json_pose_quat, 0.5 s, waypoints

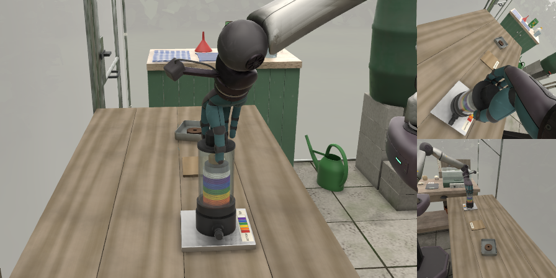R 522 203 180, 1 0 -100, 34 -94 0, 64, tips 16 5 125, 22 84 126, 4 85 125, -12 78 122, -28 81 109. Base. Camera 424 1017 499, 13 -93 -35, -99 -13 0
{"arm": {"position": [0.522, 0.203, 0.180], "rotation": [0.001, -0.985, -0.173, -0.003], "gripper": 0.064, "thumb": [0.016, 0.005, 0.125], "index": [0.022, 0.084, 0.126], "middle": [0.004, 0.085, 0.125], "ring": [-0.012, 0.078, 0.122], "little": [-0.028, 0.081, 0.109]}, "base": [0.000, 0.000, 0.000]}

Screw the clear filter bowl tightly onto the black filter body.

{"arm": {"position": [0.520, 0.201, 0.180], "rotation": [-0.002, -0.957, 0.291, 0.003], "gripper": 0.049, "thumb": [0.013, 0.017, 0.124], "index": [0.020, 0.076, 0.125], "middle": [0.005, 0.079, 0.125], "ring": [-0.012, 0.076, 0.122], "little": [-0.028, 0.080, 0.109]}}
